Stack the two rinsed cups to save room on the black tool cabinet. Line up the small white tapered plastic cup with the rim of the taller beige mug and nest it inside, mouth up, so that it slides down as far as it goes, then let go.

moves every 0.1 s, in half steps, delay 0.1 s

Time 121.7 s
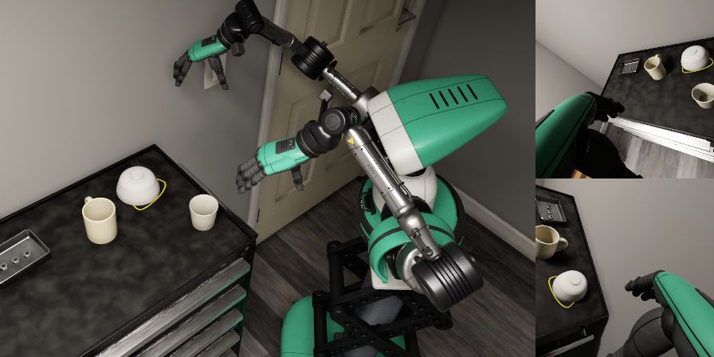C546 R478728545501600500400501504096t515488623i521606624m504606625r487607622l472604602e553731590 L521716451501600500600499497096t515512623i521394624m504394625r487393622l472396602e596703392

hold
L501508488498504501500
L504522472495510505500
L508540450494516507500
L511556432491520510500
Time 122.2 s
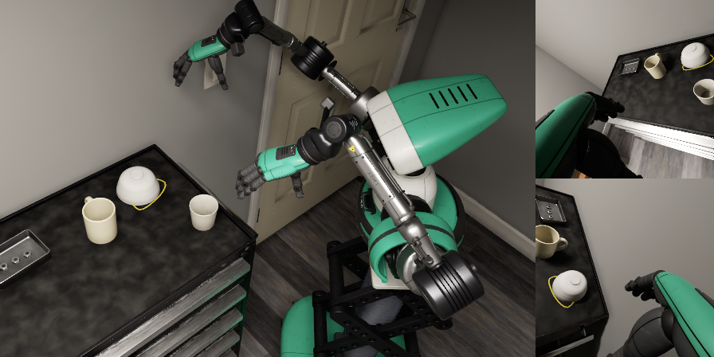C546 R478728546501600500400501504096t515488623i521606624m504606625r487607622l472604602e553731590 L521719448499600498600501492096t515512623i521394624m504394625r487393622l472396602e597706389

L509568424487524511500
L507574423487526511500
L503580428487528511500
L500586434487528511500
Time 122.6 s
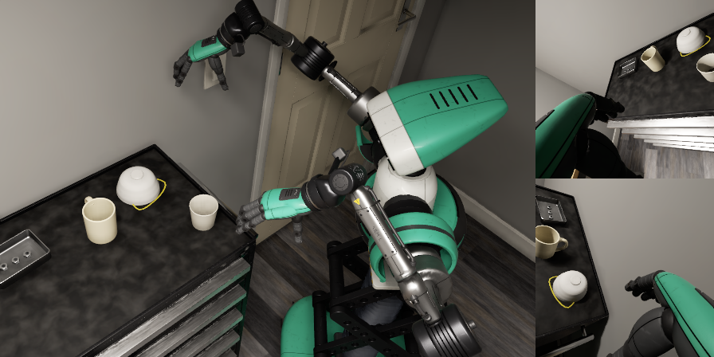C546 R478728545501600500400501504096t515488623i521606624m504606625r487607622l472604602e553731590 L523733432489599491596508474096t515512623i521394624m504394625r487393622l472396602e600725375

L494592448485526510500
L487598465485526510500
L477598494485526510500
L465590528487528511500
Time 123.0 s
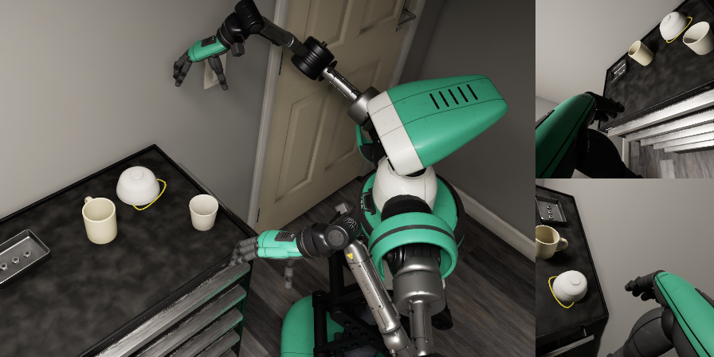C546 R478728545501600500400501504096t515488623i521606624m504606625r487607622l472604602e553731590 L520753422479596485588512454096t515512623i521394624m504394625r487393622l472396602e598756368

L461574560487528511500
L460558578486526513500
L458544590486526513500
L459534596488528513500e479364515
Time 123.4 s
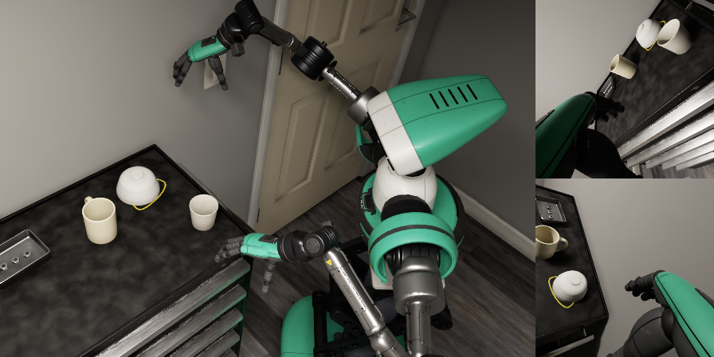C546 R478728545501600500400501504096t515488623i521606624m504606625r487607622l472604602e553731590 L512768434467592480576513437096t515512623i521394624m504394625r487393622l472396602e597758368

L460528599488528513500e461360535
L463524604490528514500e444374553
L463518604490528514500e434390565
L464516606490528512500e426412573
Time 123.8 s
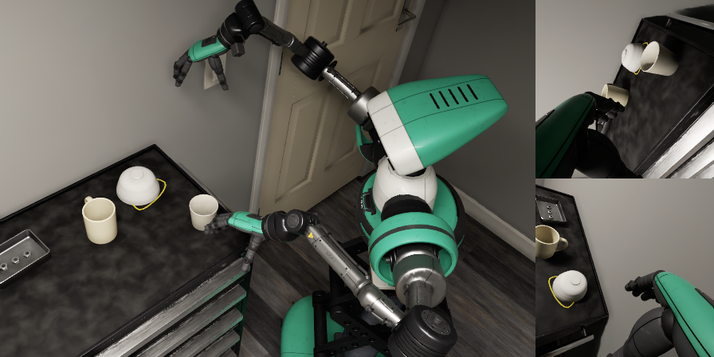C546 R478728545501600500400501504096t515488623i521606624m504606625r487607622l472604602e553731590 L503774455455587479561512422096t515512623i521394624m504394625r487393622l472396602e590729375

L464514606490528512500e422434578
L464514606488528513500e422452580
L466514607488530513500e418480573
L468516607490530512500e413512561
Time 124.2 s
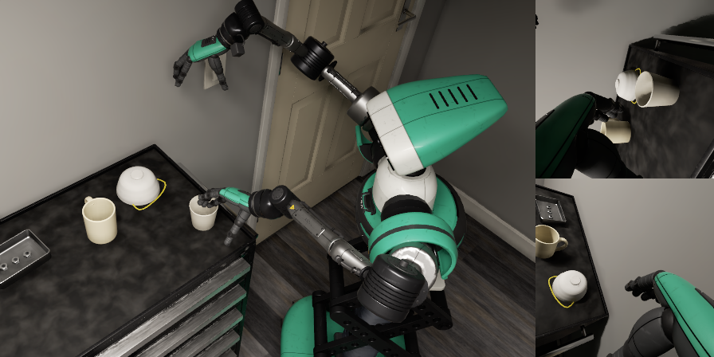C546 R478728545501600500400501504096t515488623i521606624m504606625r487607622l472604602e553731590 L495777476444581481543508410096t515512623i521394624m504394625r487393622l472396602e574714391

L470518600490526512500e415532551
L473522588492524512500e423544545
L479522567493520509500e441544531
L488524542496514505500e461534520
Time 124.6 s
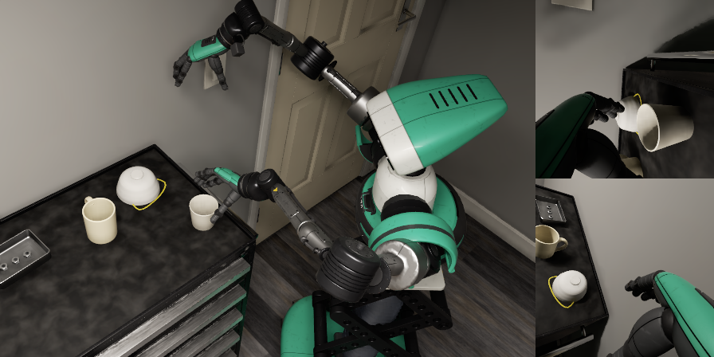C546 R478728545501600500400501504096t515488623i521606624m504606625r487607622l472604602e553731590 L489782495435575486526504403096t515512623i521394624m504394625r487393622l472396602e557718403

L496518522499508504500e478522511
L499506510
hold
hold
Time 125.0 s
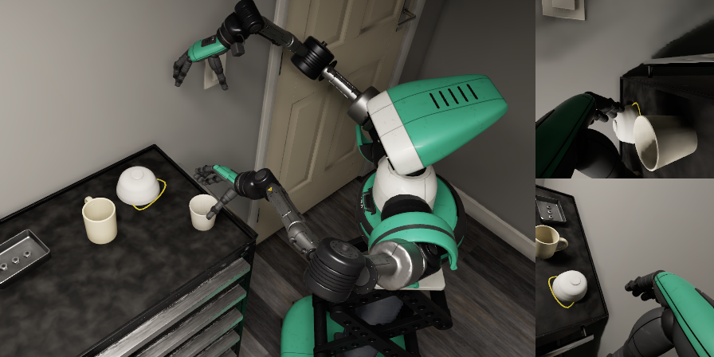C546 R478728545501600500400501504096t515488623i521606624m504606625r487607622l472604602e553731590 L488784500433573488521503402096t515512623i521394624m504394625r487393622l472396602e551723406

L500500500
L499500498
L497496489499498502500
L491490473497494503500
L486484453497490503500e524486480
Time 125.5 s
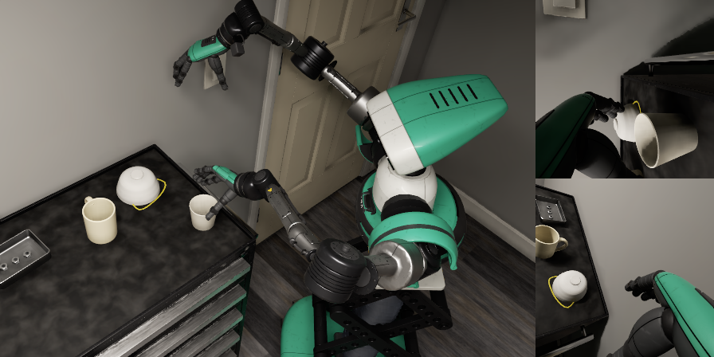C546 R478728545501600500400501504096t515488623i521606624m504606625r487607622l472604602e553731590 L487784498433573487522503402096t515512623i521394624m504394625r487393622l472396602e552723405

L481478433497486503500e535480472
L480472416497482503500e543480464
L480466401497480503500e551482458
L485464390497478503500e561486453
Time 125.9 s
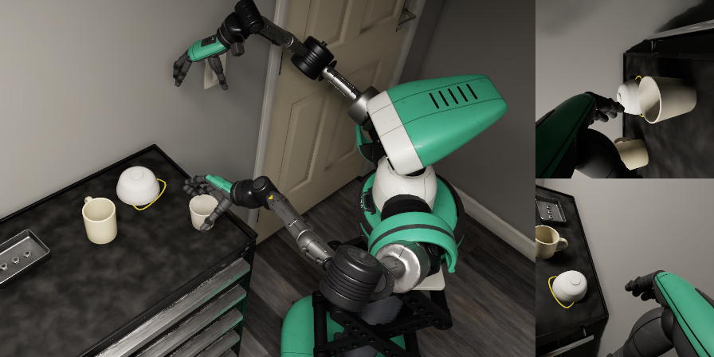C546 R478728545501600500400501504096t515488623i521606624m504606625r487607622l472604602e553731590 L483779483433571478532501405096t515512623i521394624m504394625r487393622l472396602e558720399

L493462384499476502500e568492448
L500462380504474501500e575500446
L508464380508474500500e580508445
L519470387511476499500e580520445
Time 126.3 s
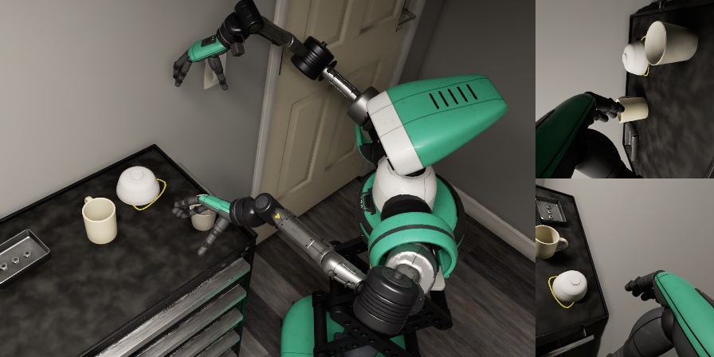C546 R478728545501600500400501504096t515488623i521606624m504606625r487607622l472604602e553731590 L482772458436570468548504412096t515512623i521394624m504394625r487393622l472396602e573718388

L525476401515478498500e577532449
L531482417517484499500e571546453
L532490436519490499500e564558458
L529494456516498500500e552566463
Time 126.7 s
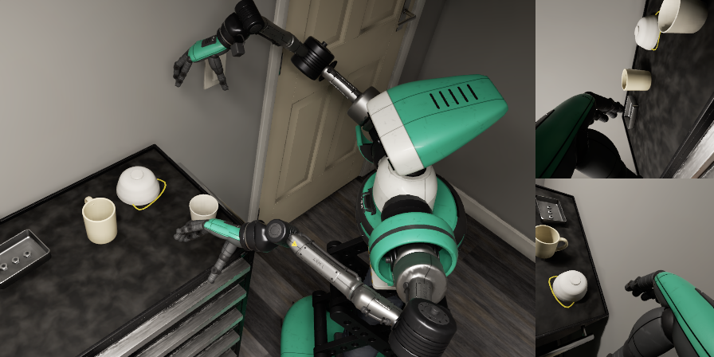C546 R478728545501600500400501504096t515488623i521606624m504606625r487607622l472604602e553731590 L487767438440574469558514420096t515512623i521394624m504394625r487393622l472396602e589726377

L525500476514506502500e538574469
L522500496509514505500e526578474
L517500513506520510500e511576484
L513496528503524513500e501572490
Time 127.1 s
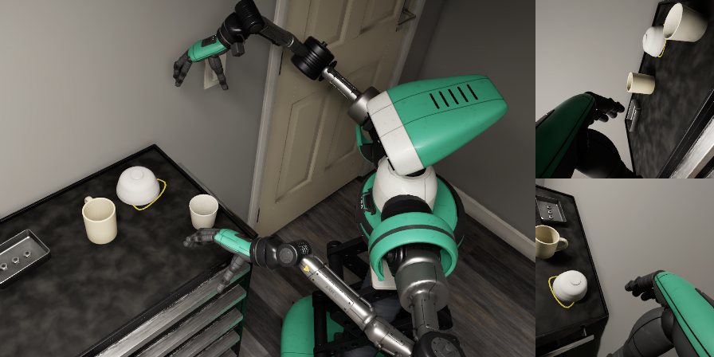C546 R478728545501600500400501504096t515488623i521606624m504606625r487607622l472604602e553731590 L492767435436575480552523418096t515512623i521394624m504394625r487393622l472396602e598742370

L510494540500526515500e485566494
L509492550498528516500e477562500
L508490554497528518500e477558502
L509486558497528518500e469550508
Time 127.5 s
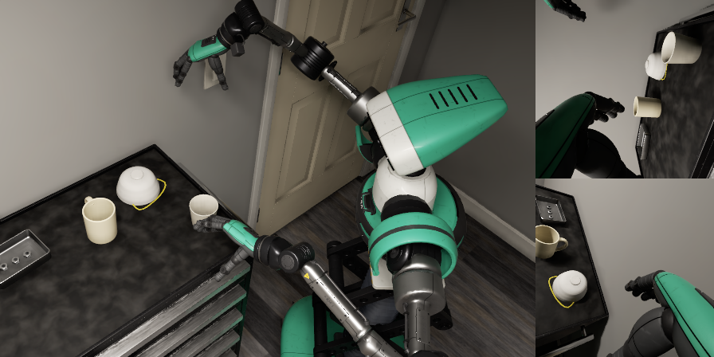C546 R478728545501600500400501504096t515488623i521606624m504606625r487607622l472604602e553731590 L494765445426567494532528410096t515512623i521394624m504394625r487393622l472396602e596756369

L510488555496524513500e469538508
L509486548496520513500e473526509
L510490540497516512500e479520507
L506492531498512508500e482514505
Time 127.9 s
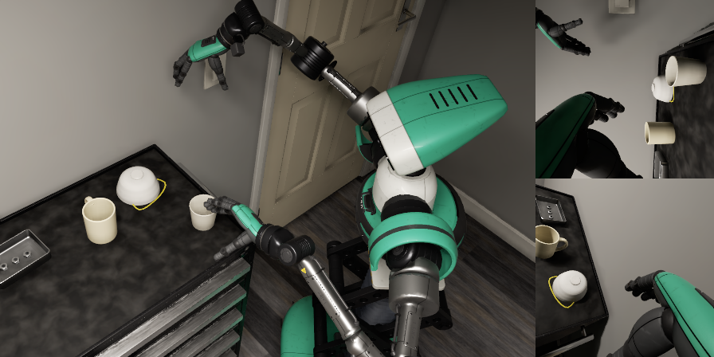C546 R478728545501600500400501504096t515488623i521606624m504606625r487607622l472604602e553731590 L496762456419558505514528405096t515512623i521394624m504394625r487393622l472396602e590765370

L503494518499508504500e489508503
L502496507e498502499
Le500500500
hold
hold
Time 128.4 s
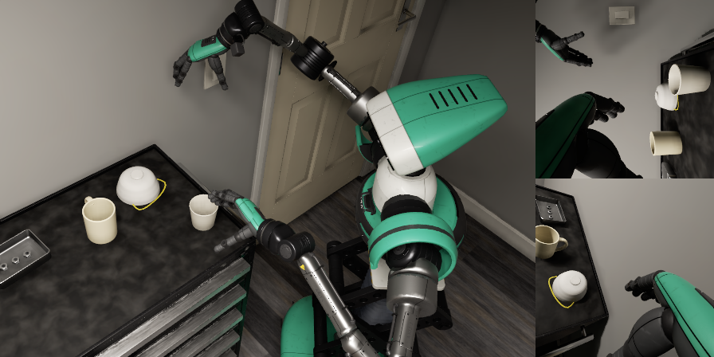C546 R478728545501600500400501504096t515488623i521606624m504606625r487607622l472604602e553731590 L496761460418556509509527404096t515512623i521394624m504394625r487393622l472396602e587767371

L495506519499500498500
L488514542495498495500
L483520568492496492500
L479526583489494489500
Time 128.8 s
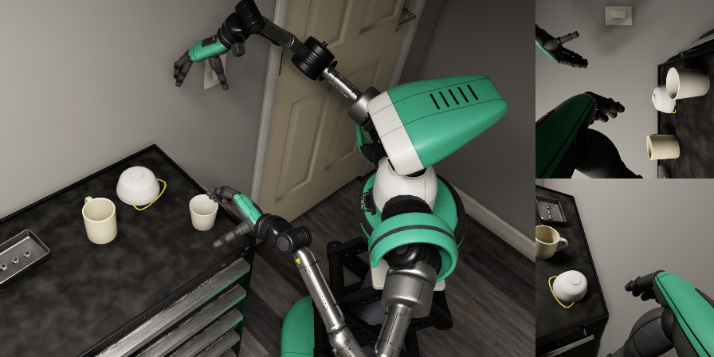C546 R478728545500600500400500504096t515488623i521606624m504606625r487607622l472604602e553731590 L495763465419558507510525404096t515512623i521394624m504394625r487393622l472396602e580772374

L480530594487494486500
L481534597487494486500
R502498501 L482540595487494486500
L482546588487496486500
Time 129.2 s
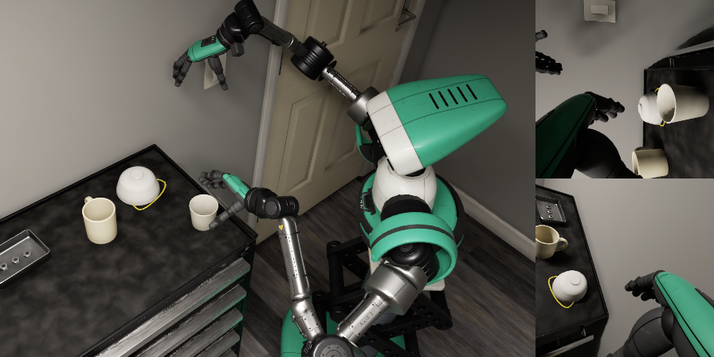C546 R478728545501600500400501504096t515488623i521606624m504606625r487607622l472604602e553731590 L491770484425566498516515402096t515512623i521394624m504394625r487393622l472396602e558781391

L483550574489496489500
L486552556490496491500
L490546535494496492500
L495534517495498495500
